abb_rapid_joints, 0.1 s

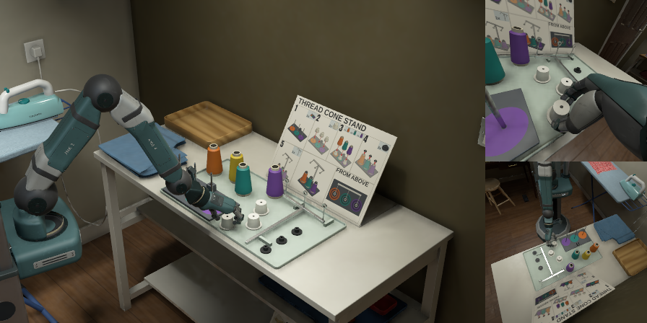R joints 11 32 124 -19 38, 595 -75 37, 27 32 -91, 76 -65 0, 41, tips 15 18 125, 24 75 125, 6 74 125. Torso joints 554. Base. Camera -206 -1654 1274, 41 76 -50, 87 -49 -1
MoveAbsJ [11.4,31.6,123.8,-18.9,37.7], vmax, fine, tool0;
g_MoveTo 41.2;
Set_thumb [15.1,18.3,124.5];
Set_index [23.6,74.5,125.5];
Set_middle [6.2,74.5,125.0];
Set_torso [554.0];
Set_base [0.0,0.0,0.0];

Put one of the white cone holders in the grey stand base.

MoveAbsJ [11.4,31.9,123.8,-19.3,37.7], vmax, fine, tool0;
g_MoveTo 33.8;
Set_thumb [15.1,22.3,124.5];
Set_index [23.6,69.6,125.5];
Set_middle [6.2,70.5,125.0];
